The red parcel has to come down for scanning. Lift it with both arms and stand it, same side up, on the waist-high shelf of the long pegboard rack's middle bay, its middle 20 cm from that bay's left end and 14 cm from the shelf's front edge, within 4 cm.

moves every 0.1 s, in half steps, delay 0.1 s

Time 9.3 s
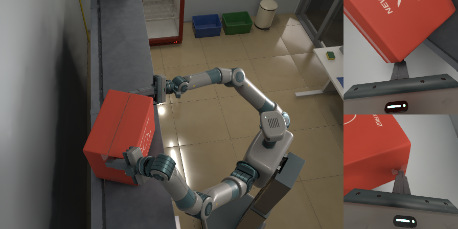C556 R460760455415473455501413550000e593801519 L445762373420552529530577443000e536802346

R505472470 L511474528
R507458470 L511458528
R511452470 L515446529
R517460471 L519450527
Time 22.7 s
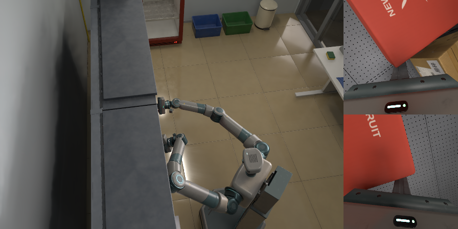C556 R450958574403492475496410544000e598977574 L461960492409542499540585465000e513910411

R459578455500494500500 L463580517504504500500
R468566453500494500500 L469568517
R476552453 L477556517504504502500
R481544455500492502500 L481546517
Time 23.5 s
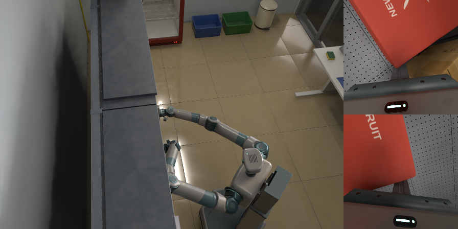C556 R441979574403493479497410543000e589989563 L453981491410543498541585467000e506921413

R501504458 L503508522
L503502522
hold
hold
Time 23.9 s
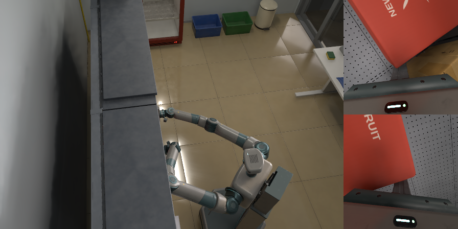C556 R442980573403492478498410544000e589990562 L453983491409541498540586468000e506923414

hold
R495500476 L502496510
R492500490 L504496498
R494498504 L506494490
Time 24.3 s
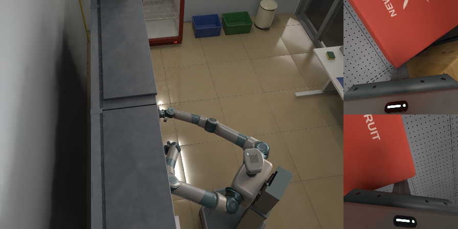C556 R441980573403492477497410544000e587989560 L453983491409541499540586467000e505923413

R501492518 L513488484
R521480533 L527474483
R545460543 L543458483500504500500e513470480
R571450546 L564444492500508500500e521460483
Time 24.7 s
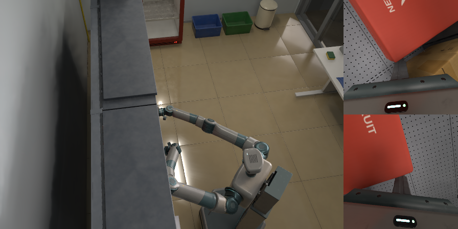C556 R441978577404492475496410544000e585984559 L456980488409542501539586467000e506921410

R589442545e599508607 L580434499500510500500
R603438541 L594428501500512500500
R613438540 L604424501500512500500
R619438538 L610422502500514500500
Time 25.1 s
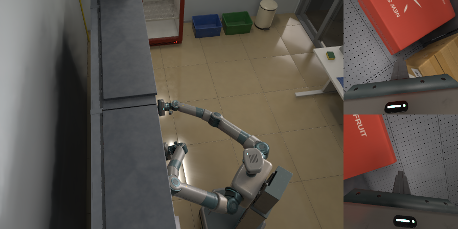C556 R455969585403492476496410544000e602985577 L469970488409542506537586465000e510913407

R623438540500498500540 L614424504500514500540
R621440542500498500540 L612426502500514500540
R617444540500498500540 L608432502500514500540e542446497
R603452537500498500540 L598440501498512500540
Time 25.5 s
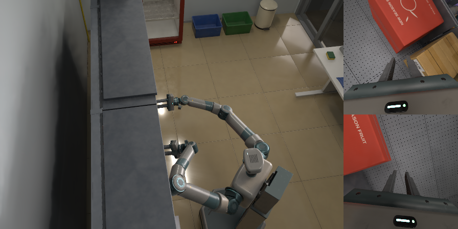C556 R474961591403493475496410544040e621981590 L486959489410542514534586462052e516904405

R587458531500498500540 L584448501498512500540
R561470520500498500540 L558464500500508500540
R534482511502500500540 L532480499500504498536
R514492502502500500519
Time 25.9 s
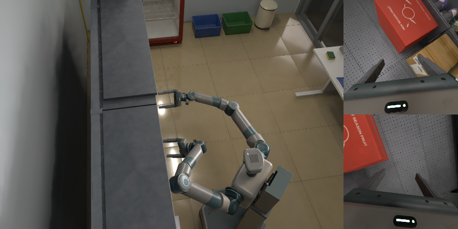C556 R485955596403492475496410544120e631979595 L497952490411542518532586460128e521898405

hold
L502498498500500500500
hold
hold
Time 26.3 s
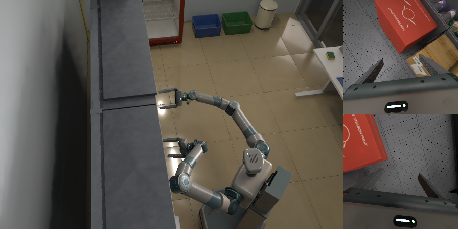C556 R485955596403493475496410544128e632978595 L497952490411542518532586460128e521898405

hold
R500498496 L500498496
R498498496 L498498494
hold
L498498496
hold
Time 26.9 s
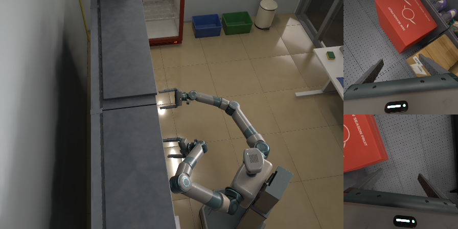C556 R485955596403493475496410543128e631978595 L497952489411542518532586460128e521898404

hold
hold
hold
hold
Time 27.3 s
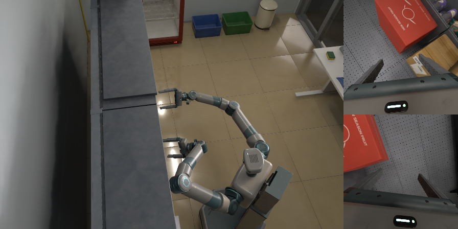C556 R485955596403493475496410543128e631978595 L497952489411542518532586460128e521898404

hold
hold
hold
hold
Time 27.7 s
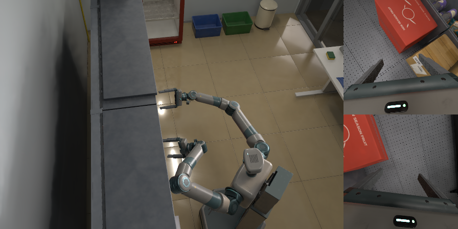C556 R485955596403493475496410543128e631978595 L497952489411542518532586460128e521898404

done
